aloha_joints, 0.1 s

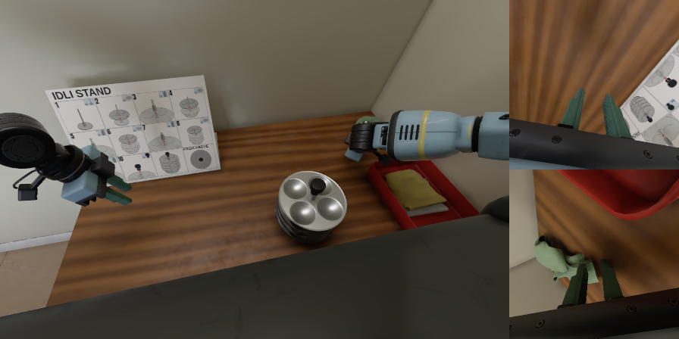R joints 105 54 -122 88 38 -60 22, 573 -484 25, 45 -48 -75, -51 55 -66, 20. L joints 128 57 -122 114 100 -57 -30, 450 247 144, 5 -25 -97, 99 16 1, 29. Torso joints 459. Base. Camera 153 -14 566, 58 -12 -80, -20 -98 0
[2.240, 0.986, -2.136, 1.984, 1.748, -1.002, -0.526, 0.26, 1.837, 0.936, -2.134, 1.540, 0.665, -1.041, 0.384, 0.19, 0.459, 0.000, 0.000, 0.000]

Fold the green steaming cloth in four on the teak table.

[2.240, 0.986, -2.136, 1.984, 1.748, -1.002, -0.526, 0.26, 1.833, 0.933, -2.133, 1.536, 0.663, -1.038, 0.386, 0.19, 0.459, 0.000, 0.000, 0.000]
